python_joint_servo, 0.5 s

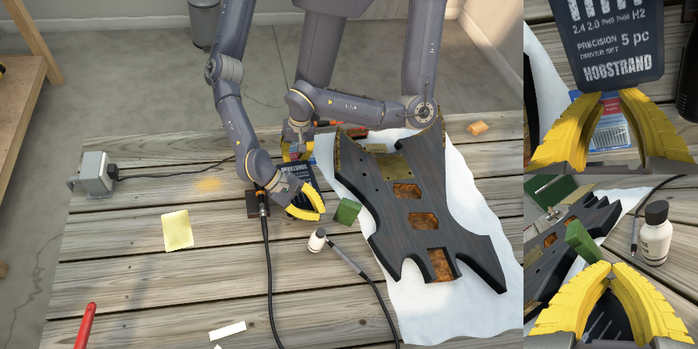R joints 41 6 -48 60 -106 57 -54, 669 133 43, 14 88 -45, 82 -36 -44, 0. L joints 41 16 -71 105 83 -130 -36, 475 21 11, 15 6 -99, 39 -92 0, 26. Camera 1156 57 903, -55 -12 -83, -27 96 4
right.servo_j([0.719, 0.108, -0.840, 1.043, -1.849, 1.003, -0.945])
right.gripper.move(0.000)
left.servo_j([0.721, 0.280, -1.234, 1.839, 1.442, -2.270, -0.636])
left.gripper.move(0.026)

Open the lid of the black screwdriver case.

right.servo_j([0.686, 0.124, -0.844, 1.075, -1.858, 0.990, -0.925])
left.servo_j([0.676, 0.334, -1.166, 1.882, 1.296, -2.114, -0.790])
left.gripper.move(0.024)
